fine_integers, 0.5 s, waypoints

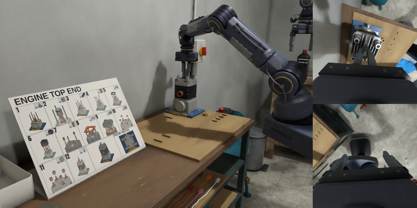R 340 -124 1210, 0 0 -100, 0 -100 0, 110. L 550 405 1070, 0 1 -100, -69 -72 0, 15. Base. Camera -724 959 1298, 92 -28 -27, -29 -96 0
34046,-12448,120957,31408,-6,-40,11000,55028,40479,106967,-29121,11679,62,1475,0,0,0

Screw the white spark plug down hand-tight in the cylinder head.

34051,-12433,120953,31413,-6,-24,11000,55122,40380,106950,-17187,26290,146,0,4,-2,-3
